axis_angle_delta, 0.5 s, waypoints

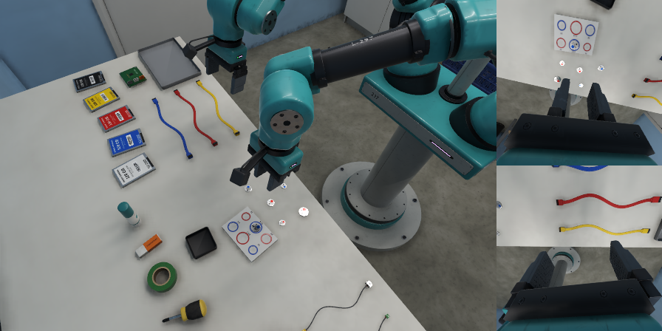R 685 -298 167, 18 3 -98, 16 -99 0, 94. L 762 22 173, 13 2 -99, 10 -100 -1, 32. Camera 967 275 702, -29 -47 -83, -84 54 -1

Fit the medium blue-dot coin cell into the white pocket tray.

right position: -2.3 -5.7 0.7; rotation: -0.57 0.71 -0.42 0.2
left position: 1.9 -6.7 -9.5; rotation: 0.02 -0.80 0.60 4.0
